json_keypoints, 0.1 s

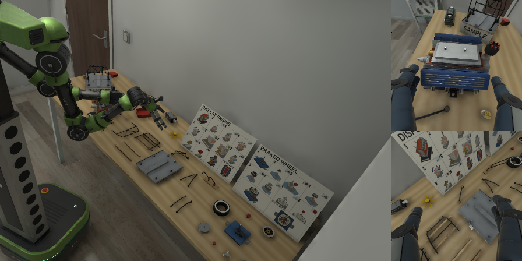R 401 -606 260, 30 -57 -77, -88 -47 0, 126, tips 0 -75 146, 12 74 147, -12 74 147. L 530 -165 133, 29 72 -64, 93 -38 0, 126, tips 0 75 145, 12 -77 145, -12 -77 145. Base. Camera -744 -1130 1153, 77 22 -60, 38 -91 16
{"right": {"points": [364.8, -537.7, 352.2, 465.8, -571.2, 260.4, 336.9, -639.9, 259.9], "thumb": [0.0, -74.9, 145.6], "index": [11.5, 73.7, 146.7], "middle": [-11.5, 73.7, 146.7]}, "left": {"points": [495.4, -251.3, 209.0, 597.7, -193.1, 132.4, 462.5, -137.8, 133.0], "thumb": [0.0, 75.3, 145.0], "index": [11.5, -76.8, 145.3], "middle": [-11.5, -77.3, 145.0]}, "base": [0.0, 0.0, 0.000]}

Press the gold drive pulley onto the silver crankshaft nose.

{"right": {"points": [364.4, -537.8, 352.3, 465.5, -571.2, 260.6, 336.5, -640.0, 260.1], "thumb": [0.0, -74.8, 145.6], "index": [11.5, 73.6, 146.8], "middle": [-11.5, 73.6, 146.8]}, "left": {"points": [494.7, -251.2, 208.5, 597.0, -193.1, 131.8, 461.8, -137.7, 132.6], "thumb": [0.0, 78.3, 144.2], "index": [11.5, -76.6, 145.3], "middle": [-11.5, -76.7, 145.0]}, "base": [0.1, 0.0, 0.001]}
